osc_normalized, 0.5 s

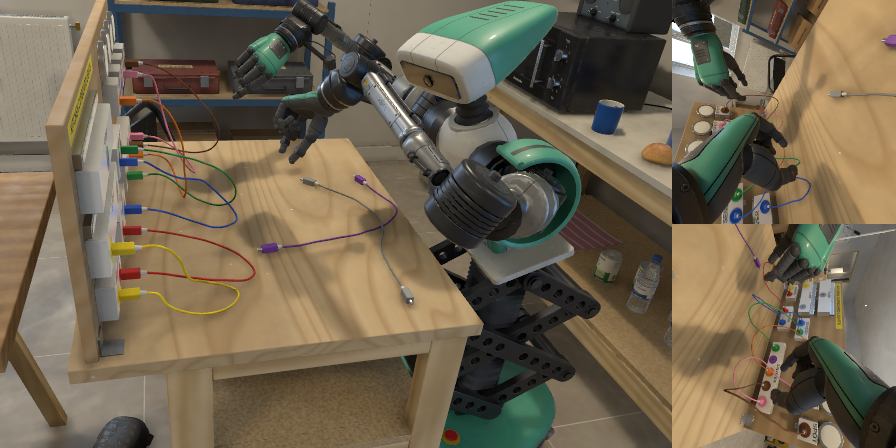R 569 -208 175, 68 -20 -70, 31 95 3, 18, tips 15 24 124, 16 70 126, 6 43 74, -10 40 66, -21 39 60. L 500 -4 123, 47 11 -87, -22 98 0, 18, tips 15 -24 124, 15 -70 125, 6 -43 74, -10 -41 66, -22 -39 60. Base. Camera 715 1016 569, -26 -83 -50, -96 25 9

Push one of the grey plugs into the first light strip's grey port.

[-0.066, -0.290, 0.037, -0.040, 0.021, -0.055, 0.63, 0.000, 0.000, 0.000, 0.000, 0.000, 0.000, 0.000, 0.000, 0.000, 0.000, 0.000, 0.000, 0.000, 0.000, 0.000, -0.277, -0.353, -0.209, -0.034, -0.248, -0.732, 0.63, 0.000, 0.000, 0.000, 0.000, 0.000, 0.000, 0.000, 0.000, 0.000, 0.000, 0.000, 0.000, 0.000, 0.000, 0.000, 0.000, 0.000, 0.000]
